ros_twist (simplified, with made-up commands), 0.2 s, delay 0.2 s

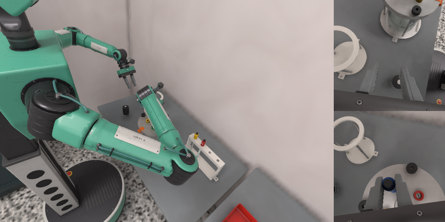R 535 -74 273, 53 29 -79, 49 -87 0, 20. L 487 184 274, 12 -56 -82, -98 -21 -1, 36. Base. Camera 132 -666 895, 47 57 -67, 83 -54 12

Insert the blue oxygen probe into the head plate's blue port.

right_twist: {linear: {x: 0.000, y: -0.001, z: -0.082}, angular: {x: 0.00, y: 0.00, z: 0.00}}
right_gripper: {position: 0.012}
left_twist: {linear: {x: 0.000, y: 0.000, z: 0.000}, angular: {x: 0.00, y: 0.00, z: 0.00}}
left_gripper: {position: 0.036}
cmd_vel: {linear: {x: 0.000, y: 0.000}, angular: {z: 0.00}}
